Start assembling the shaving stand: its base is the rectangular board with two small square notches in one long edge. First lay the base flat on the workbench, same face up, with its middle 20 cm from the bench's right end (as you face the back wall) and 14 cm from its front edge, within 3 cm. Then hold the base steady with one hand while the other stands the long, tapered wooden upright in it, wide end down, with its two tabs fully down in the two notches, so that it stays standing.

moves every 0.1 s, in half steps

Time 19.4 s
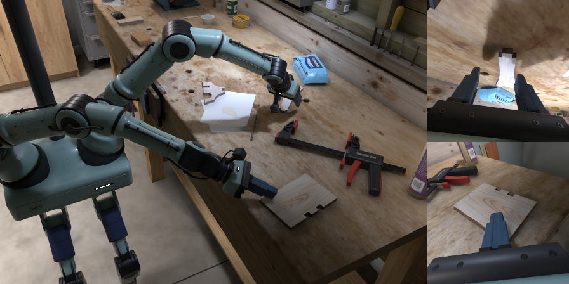C538 R543676421590540483482500402000e420632446 L571676534536577553416501554062e480603494

L480498508491456505500
L481498507493456505500
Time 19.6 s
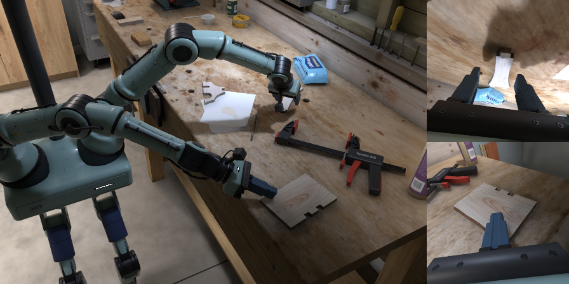C538 R543676421590540483482500402000e420632446 L569675535528579555410501543062e482605493

L481498507493460505500
L484498506493462505500
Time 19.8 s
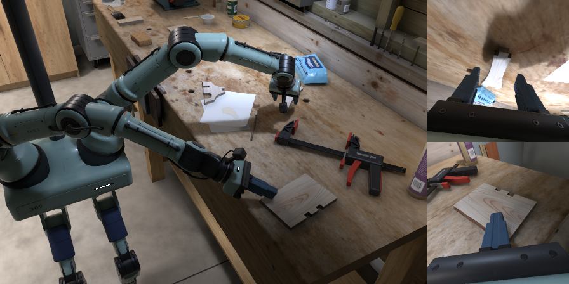C538 R543677421590540483482500402000e420632446 L568675535520580556405501532062e484607492

L487498505494470504500
L490498502496478503500
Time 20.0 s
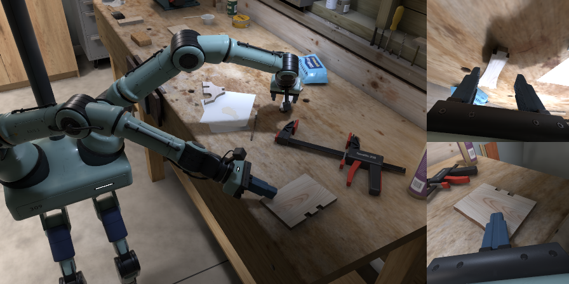C538 R543677421590540483482500402000e420632446 L567675536514582556403500524062e486610492

L495498502497488501500
L497500501
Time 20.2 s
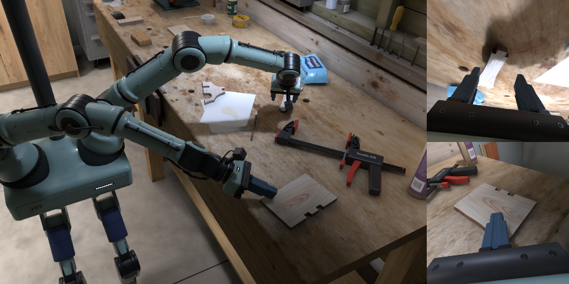C538 R543677421590540483482500402000e420632446 L566675536512582556402500521062e487610492

hold
hold
hold
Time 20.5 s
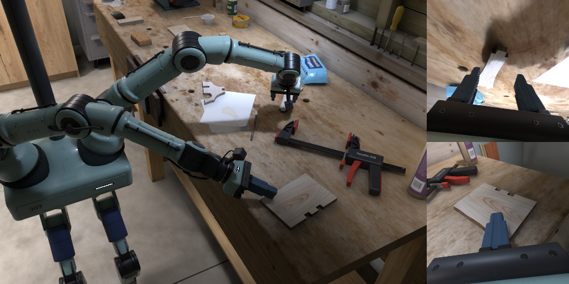C538 R543676421590540483482500402000e420632446 L566675536512582556402500520062e487611492

L503504499503506499485
L504510500504514500500
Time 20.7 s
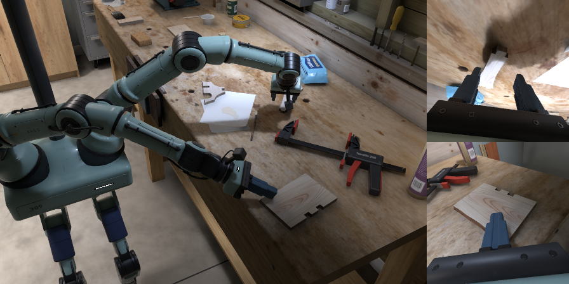C538 R543677421590540483482500402000e420632446 L566675536512582556402500521046e487611492

L507520499507522499500
L509528500508528497500
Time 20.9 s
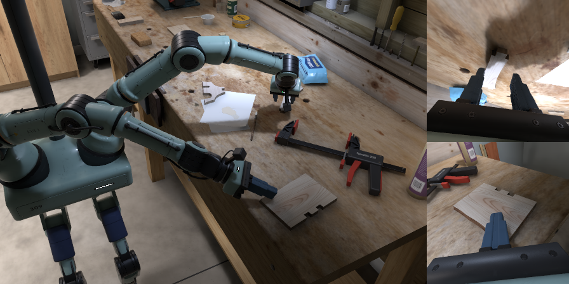C538 R543677421590540483482500402000e420632446 L567676536515581557404500526047e486610492

L508534497506524496500
L505532498
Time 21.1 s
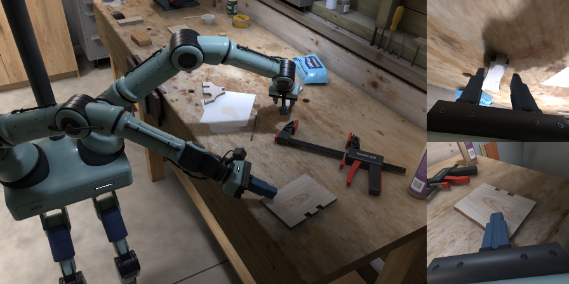C538 R543677421590540483482500402000e420632446 L567679536521579557406500534047e485609492

L503524499
L501516498502502501500
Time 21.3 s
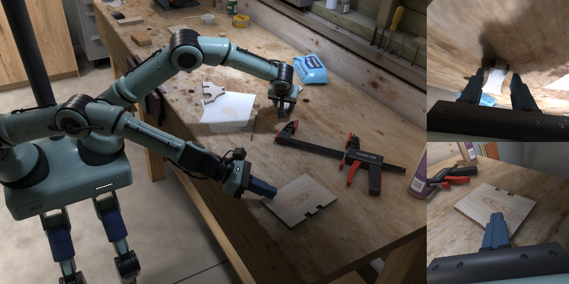C538 R543676421590540483482500402000e420632446 L568682536522579557407500536047e485609491

hold
hold
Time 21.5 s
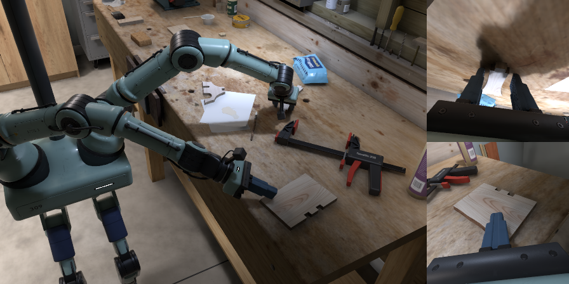C538 R543677421590540483482500402000e420632446 L568682535522579557407500536047e485609491

hold
L500500500500500500460
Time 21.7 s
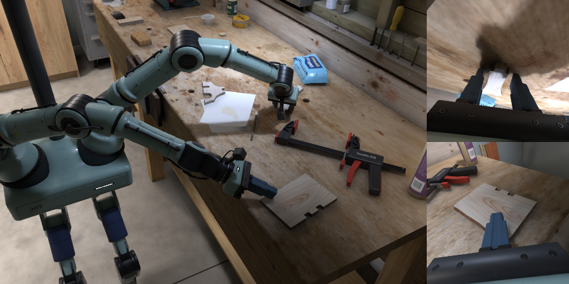C538 R543676421590540483482500402000e420632446 L568683535522579558407500536047e485609491

L500500500500500500460
L500500500500500500471
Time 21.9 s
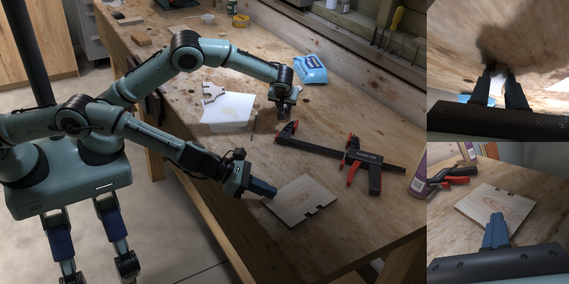C538 R543676421590540483482500402000e420632446 L568683535522579558407500536028e485609491

hold
L500498500
L500492500
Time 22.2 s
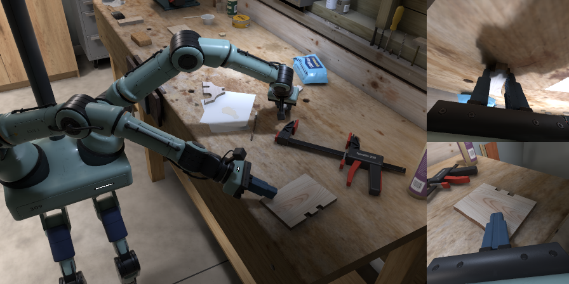C538 R543676421590540483482500402000e420632446 L568682535522579558407500536028e485609491

L500482500
L500466500
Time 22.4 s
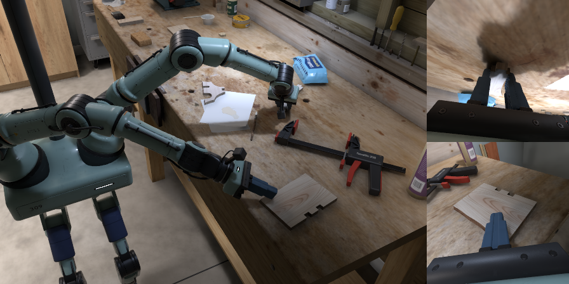C538 R543677421590540483482500402000e420632446 L568681535522579557407500536028e485609491

L500456500
L500458500
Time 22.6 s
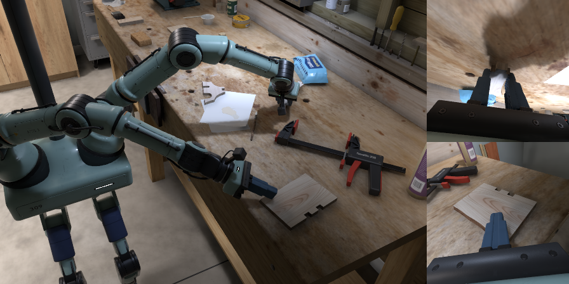C538 R543676421590540483482500402000e420632446 L568677535522579557407500536028e484608492

L500466500
L500478500
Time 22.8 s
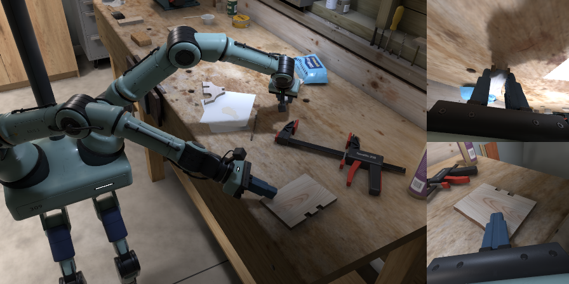C538 R543677421590540483482500402000e420632446 L568675535522579557407500536028e484607492

hold
hold
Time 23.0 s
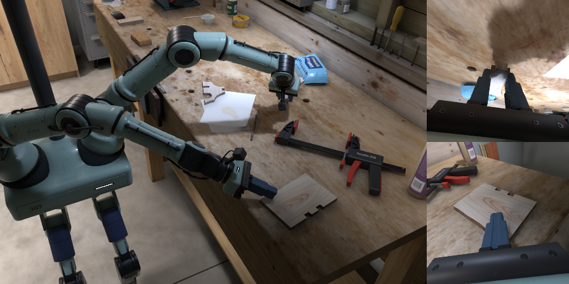C538 R543677421590540483482500402000e420632446 L568674535522579557407500536028e483607492

hold
L499490493498500499500
L497480483494498499500
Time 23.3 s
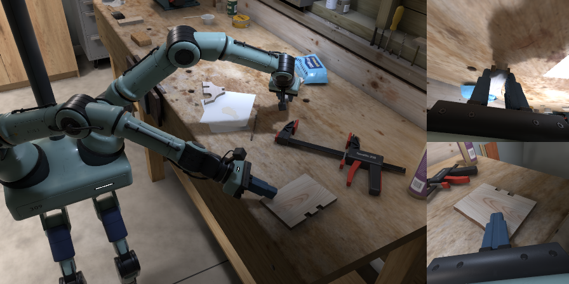C538 R543677421590540483482500402000e420632446 L568673535522579557407500536028e483606492

L495462464486494498500
L492446447479490497500
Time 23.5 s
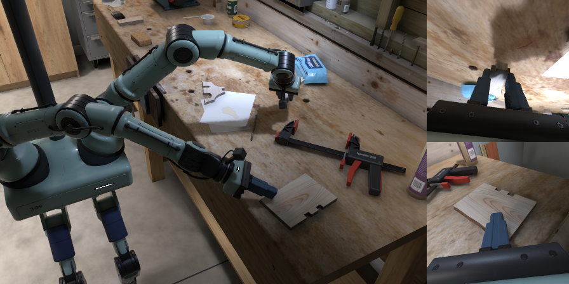C538 R543677421590540483482500402000e420632446 L567671533522581555406501535028e482605492

L491430427473486496500
L489424411466484497500
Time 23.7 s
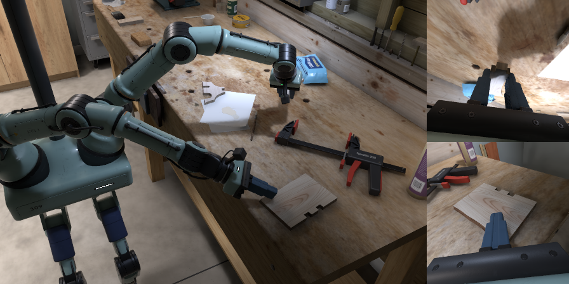C538 R543676421590540483482500402000e420632446 L567666528521584550405505532028e480604492

L489424397461482497500
L489428388460482496500
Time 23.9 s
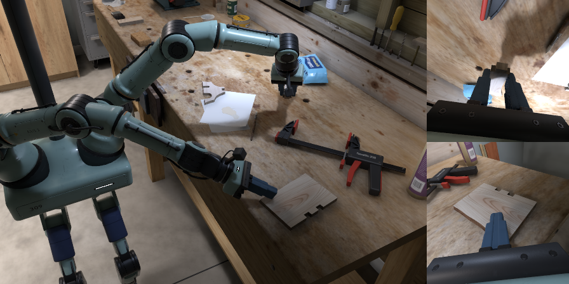C538 R543676421590540483482500402000e420632446 L566659520520589542404509526028e479603492

L490436382458480495500
L489440379458480495500
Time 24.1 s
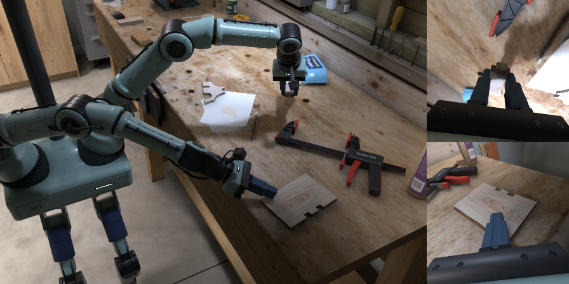C538 R543677421590540483482500402000e420632446 L565654510519593532403513520028e479602492

L489444379456478495500
L486446380456480495500
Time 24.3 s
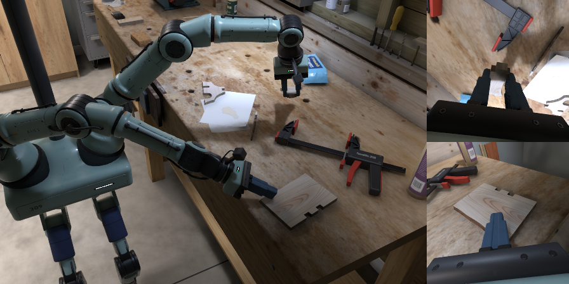C538 R543677421590540483482500402000e420632446 L564649500518596522402516512028e479602491

L486450380456480495500
L484452380456480495500
